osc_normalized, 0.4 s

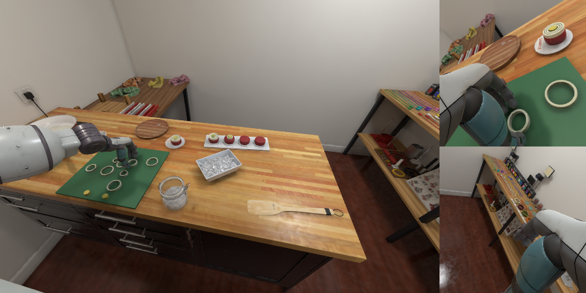R 422 -585 1307, 0 0 -100, 69 -72 0, 119, tips 21 -14 152, 30 130 154, 6 130 155. L 623 556 936, 0 0 -100, -98 -21 0, 47, tips 21 -24 153, 30 -92 155, 6 -91 155. Base. Head 12 41. Camera 149 17 1525, 74 15 -66, 20 -98 0

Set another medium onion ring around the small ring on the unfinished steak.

[0.000, 0.000, 0.000, 0.000, 0.000, 0.000, -1.00, 0.000, 0.000, 0.000, 0.000, 0.000, 0.000, 0.000, 0.000, 0.000, -0.001, 0.002, -0.032, 0.000, 0.000, 0.000, 0.22, 0.000, 0.000, 0.000, 0.000, 0.000, 0.000, 0.000, 0.000, 0.000, 0.000, 0.000, 0.000, 0.000, 0.000]
